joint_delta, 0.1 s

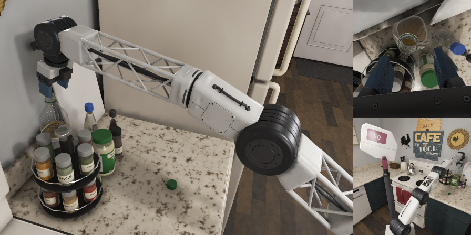R joints -34 49 4 32 0 80 0, 1031 687 315, 22 14 -97, 56 -83 0, 62. Camera 144 801 816, 68 -45 -58, -50 -86 9

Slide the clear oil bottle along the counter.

R498515499490499495502500
